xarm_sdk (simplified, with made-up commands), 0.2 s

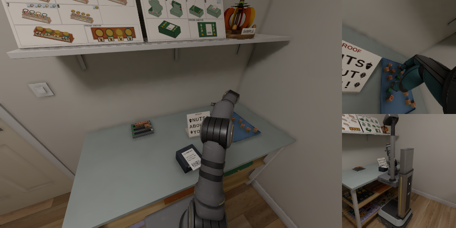R 499 -406 199, 5 -8 -100, 79 -61 9, 18, tips 13 18 104, 13 61 106, 6 36 62. Base. Camera 20 127 677, 74 -28 -61, -36 -93 0
arm.set_servo_cartesian([498.7, -406.1, 198.9, 175.0, 1.8, 52.3])
arm.set_gripper_position(190)
arm.move_thumb(13.2, 18.0, 104.3)
arm.move_index(12.6, 60.8, 105.6)
arm.move_middle(5.6, 36.3, 62.1)
base.move(0.0, 0.0, 0.0)

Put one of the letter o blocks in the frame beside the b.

arm.set_servo_cartesian([475.2, -456.1, 147.6, 174.7, 1.1, 48.2])
arm.move_thumb(13.1, 18.0, 104.2)
arm.move_index(12.6, 60.7, 105.6)
arm.move_middle(5.6, 36.4, 61.5)
base.move(0.0, 0.1, 0.0)
